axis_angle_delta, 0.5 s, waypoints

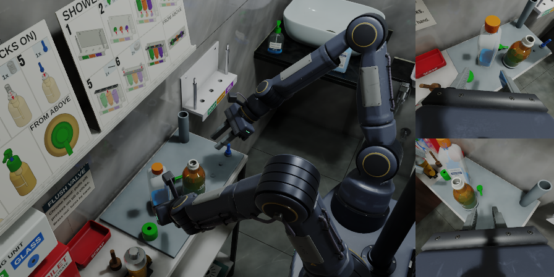R 521 -119 151, 52 49 -70, 70 -72 1, 34. L 520 161 149, 57 -42 -71, -59 -81 1, 70. Base. Camera 100 729 1098, 33 -63 -70, -88 -48 1

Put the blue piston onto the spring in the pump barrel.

right position: -1.1 -9.4 -4.8; rotation: -0.02 0.00 -1.00 10.6
left position: 0.0 -0.1 0.0; gripper: 7.1
base: 0.0 0.0 0.0
